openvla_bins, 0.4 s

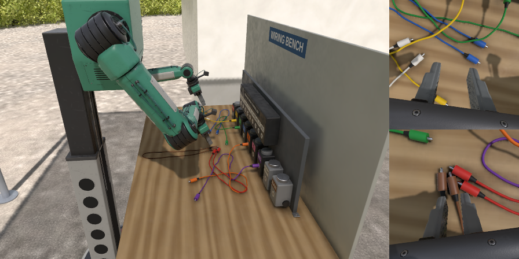R 75 60 1461, 42 75 51, 31 41 -86, 19. L 49 -160 1659, 43 80 42, 7 43 -90, 36. Base. Camera 755, -2 -90 -44

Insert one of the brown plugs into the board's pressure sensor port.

124 144 131 126 120 124 43 128 128 128 128 128 128 84 128 128 128
